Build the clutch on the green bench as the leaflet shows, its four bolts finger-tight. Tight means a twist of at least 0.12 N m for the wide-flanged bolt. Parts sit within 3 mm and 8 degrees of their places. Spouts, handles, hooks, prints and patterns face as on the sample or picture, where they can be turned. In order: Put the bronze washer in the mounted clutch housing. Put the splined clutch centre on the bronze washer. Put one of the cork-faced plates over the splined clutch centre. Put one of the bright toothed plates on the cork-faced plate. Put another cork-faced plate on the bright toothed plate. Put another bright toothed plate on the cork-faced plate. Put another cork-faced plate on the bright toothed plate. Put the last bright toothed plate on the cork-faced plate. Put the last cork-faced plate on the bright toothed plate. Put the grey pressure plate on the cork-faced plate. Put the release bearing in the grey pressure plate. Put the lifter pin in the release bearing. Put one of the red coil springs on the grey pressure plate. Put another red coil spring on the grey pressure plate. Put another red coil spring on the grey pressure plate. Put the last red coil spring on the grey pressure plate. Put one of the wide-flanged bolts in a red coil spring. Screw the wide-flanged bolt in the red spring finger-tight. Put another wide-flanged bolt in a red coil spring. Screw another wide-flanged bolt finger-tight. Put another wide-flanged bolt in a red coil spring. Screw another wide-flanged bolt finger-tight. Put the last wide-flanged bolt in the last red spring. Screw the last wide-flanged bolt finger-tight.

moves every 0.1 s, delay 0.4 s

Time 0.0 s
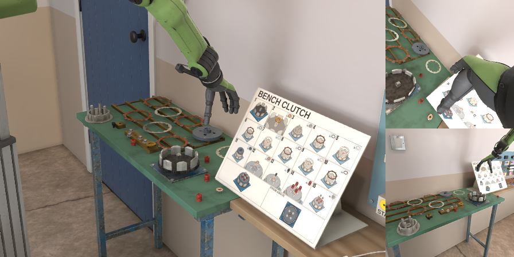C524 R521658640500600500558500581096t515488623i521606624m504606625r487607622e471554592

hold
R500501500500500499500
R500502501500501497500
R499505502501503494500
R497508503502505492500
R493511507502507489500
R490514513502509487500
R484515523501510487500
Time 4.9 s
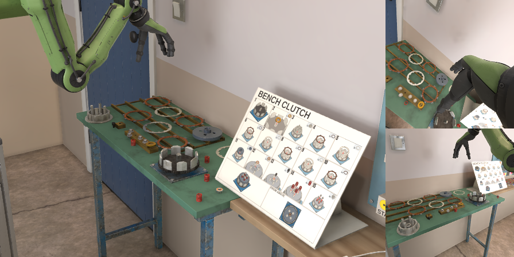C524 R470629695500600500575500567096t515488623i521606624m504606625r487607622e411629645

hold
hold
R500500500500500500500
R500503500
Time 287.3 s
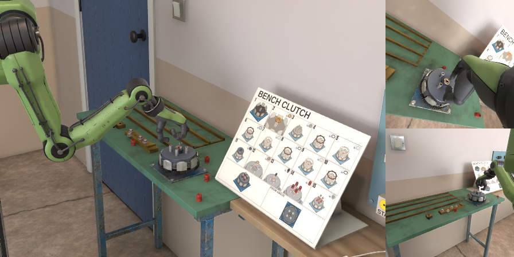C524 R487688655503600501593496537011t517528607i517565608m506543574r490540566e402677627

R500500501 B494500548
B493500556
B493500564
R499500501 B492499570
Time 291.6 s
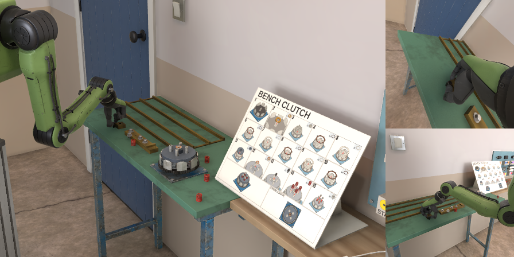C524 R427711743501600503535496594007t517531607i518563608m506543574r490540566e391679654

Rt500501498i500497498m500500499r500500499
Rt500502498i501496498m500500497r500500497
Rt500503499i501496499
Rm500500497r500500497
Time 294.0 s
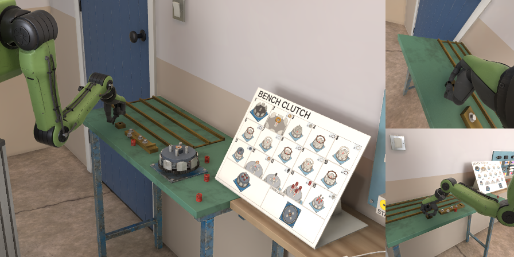C524 R428707743501600503535496594002t518534606i519557608m507544567r490541560e391679654

R500497500
R500493500
R500488500
R500484500
R503475500499500500500
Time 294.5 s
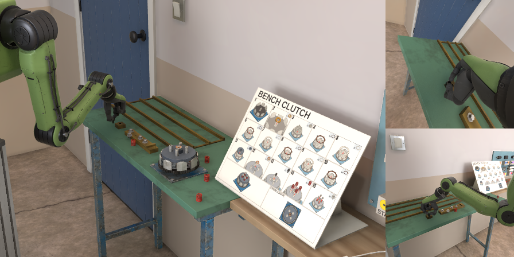C524 R427706743501600503535497594002t518534606i519557608m507544567r490541560e391679655

R507467500499501500500
R519465498499506500500
R530469497498511500500
R539477496498515501500
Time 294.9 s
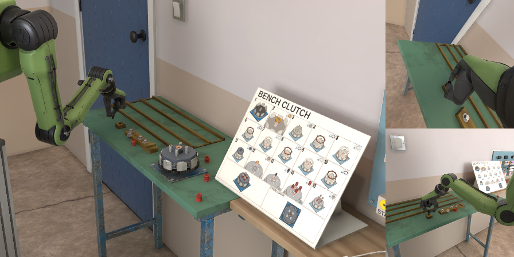C524 R428700743501600503535496594002t518534606i519557608m507544567r490541560e391679656

R542487496499516500500
R540494495499515500500
R535498496499513500500
R526499497499510500500
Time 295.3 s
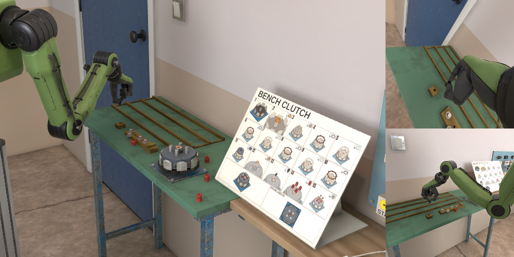C524 R437687742501600501545498589002t518534606i519557608m507544567r490541560e400677662

R517500498500506500500
R507500499500503500500
R502499499
hold
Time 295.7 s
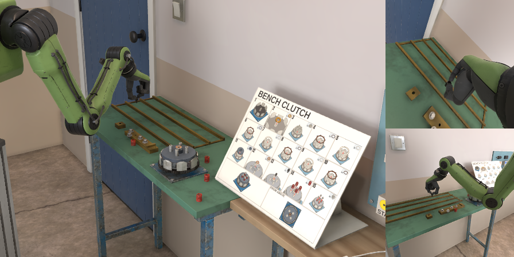C524 R452684741501600500563500578002t518534606i519557608m507544567r490541560e414673663

hold
hold
B500500493
R500500500 B500500481
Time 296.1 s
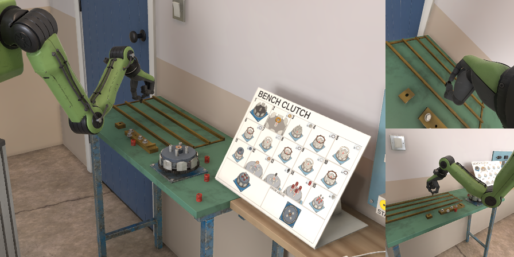C524 R455684740500600499566500575002t518534606i519557608m507544567r490541560e417672662

B500500466
R501500499 B500500454
B500500443
R500500499 B500500434
B500500428
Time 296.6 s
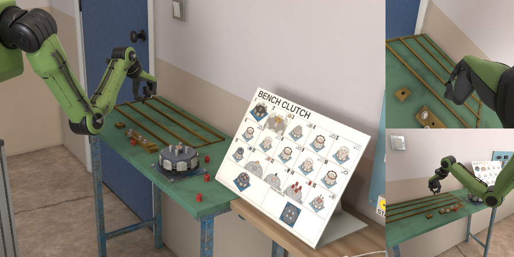C524 R459684736501600499568500573002t518534606i519557608m507544567r490541560e418672661

B500500424
B500500423
B500500424
B500500428
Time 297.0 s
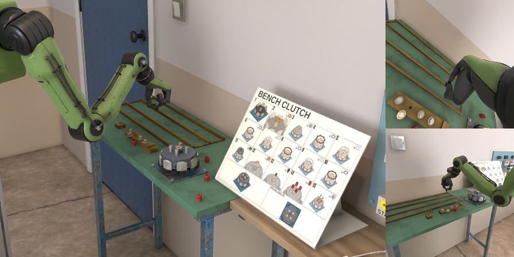C524 R473684715501600499580500560002t518534606i519557608m507544567r490541560e420672649

B500500435
B500500444
B500500455
B500500468
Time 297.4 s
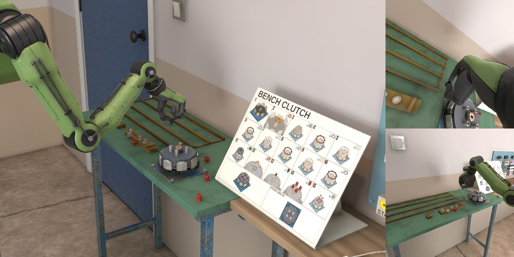C524 R486684684500600499591500541002t518534606i519557608m507544567r490541560e419673632

B500500481
R500500501
hold
hold
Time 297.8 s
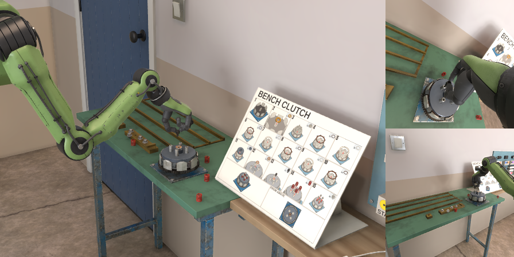C524 R491684662500600499597500526002t518534606i519557608m507544567r490541560e416673619

hold
hold
R500503498500501500500
R500506496500502500500
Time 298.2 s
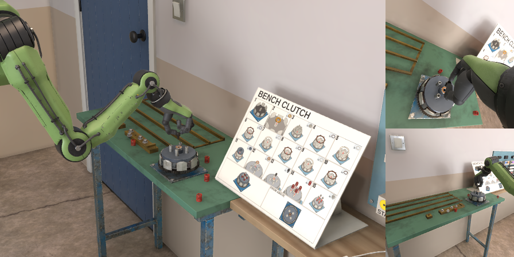C524 R491684659500600499597500524002t518534606i519557608m507544567r490541560e415673617

R501509494500502500500
R501511493500502500500
R500511495
R500508498
R500504500
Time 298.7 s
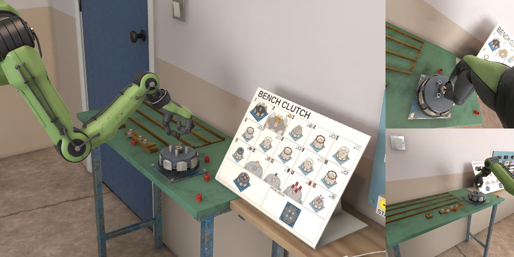C524 R491686658500600499597500523002t518534606i519557608m507544567r490541560e415673616

hold
hold
hold
R500501500
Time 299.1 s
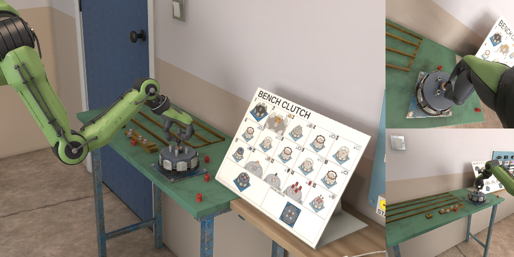C524 R492690656500600499598500521002t518534606i519557608m507544567r490541560e413673614

R500502499
R500504499
R500504500
hold
hold
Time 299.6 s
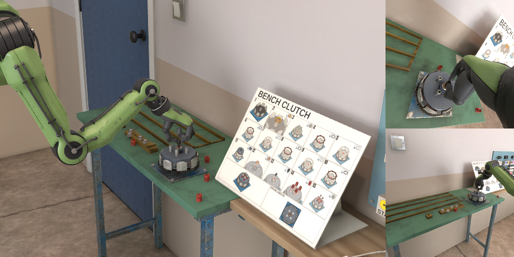C524 R492690656500600499598500521002t518534606i519557608m507544567r490541560e413674614

hold
R500501500
R500503500
R499504500
R499504500
hold
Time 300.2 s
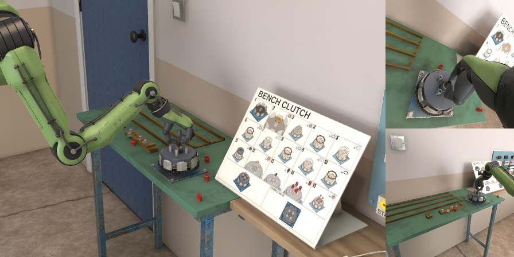C524 R492692656500600499598500521002t518534606i519557608m507544567r490541560e413674613

hold
hold
Rt499501499i500498499
Rt500500499i500499500
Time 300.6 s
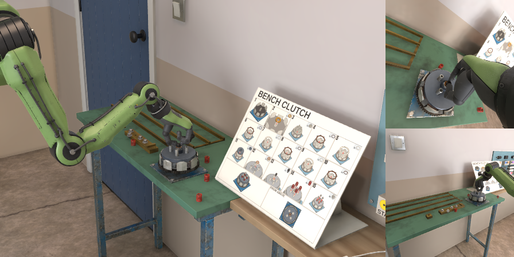C524 R492693656500600499598500521002t518534606i519557608m507544567r490541560e412674613

Rt500498500i500502500
Rt500497500i500503500
Rt500495501i499505500
Rt500497500i499506500m500499503r500499503
Ri499505500m500499505r500499504
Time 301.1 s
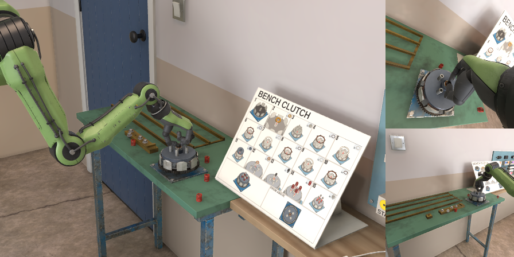C524 R492693656500600499598500521002t517534606i519557608m507544567r490541560e412674613

Rm500500505r500499505
Rm500500504
Rr500500502
hold
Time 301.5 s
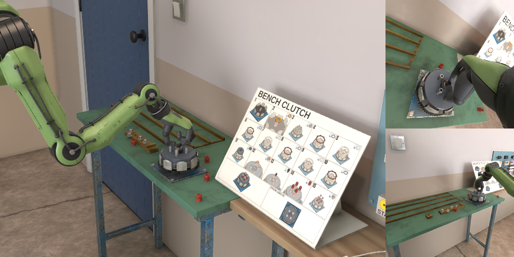C524 R492693656500600499598500521009t517529607i518562608m507544568r490541560e412674613

hold
R500497500
R500494500
R500489500
R500486500500501500500
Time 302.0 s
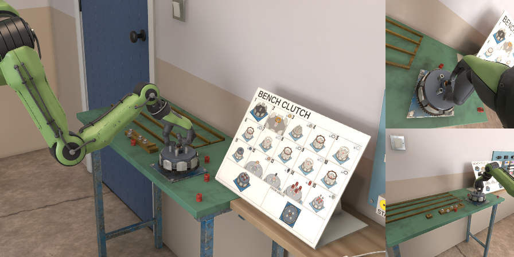C524 R492693656500600499598500521010t517529606i517565608m507543574r490540566e412674613

R500488500
R500492500
R500496500
hold
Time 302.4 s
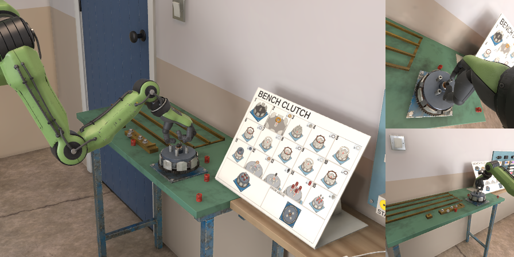C524 R492690656500600499598500521010t517529606i517565608m507543574r490540566e413674613

hold
B500500499
B500500494
B500500485
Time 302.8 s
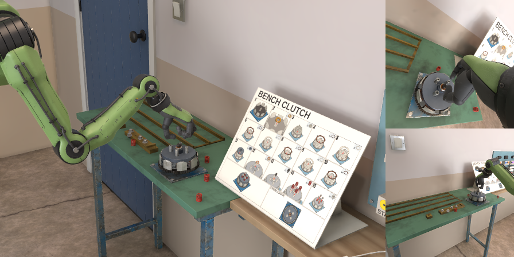C524 R492687656500600499598500520010t517529606i517565608m507543574r490540566e414673614

B500500474
R500500499 B500500463
B500500454
R500500499 B500500445
B500500437
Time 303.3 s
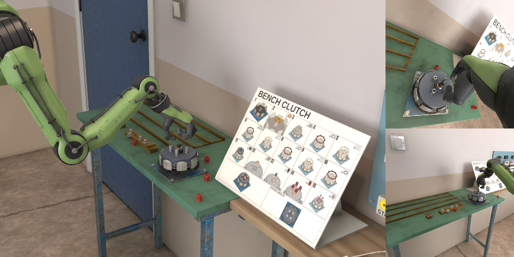C524 R492687652500600499598500518010t517529606i517565608m507543574r490540566e414673613

B500500431
R499500499500501500500 B500500426
B500500422
B500500419
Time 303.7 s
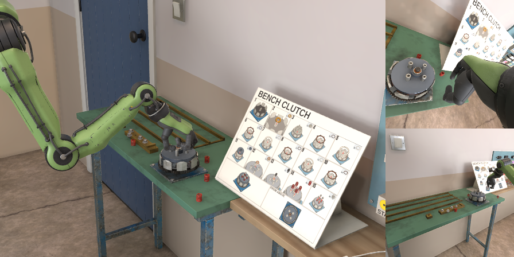C524 R492687631500600499600500503010t517529606i517565608m507543574r490540566e410673604

R500499500 B500500418
B500500418
B500500420
B500500423
